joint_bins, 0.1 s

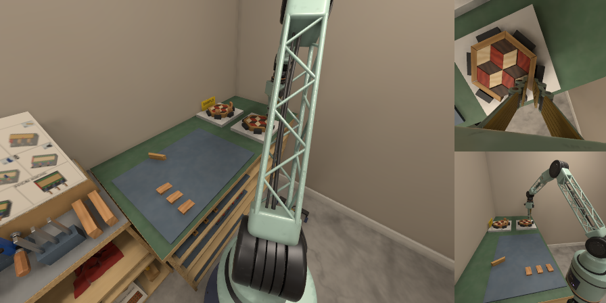R joints 66 41 83 0 56 -36, 384 -800 82, 0 0 -100, -50 -87 0, 15. Torso joints 23. Base. Head -52 41. Camera 32 144 601, 47 -59 -66, -79 -62 0

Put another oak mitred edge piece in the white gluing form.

128 128 128 128 128 128 43 128 128 128 128 128 128
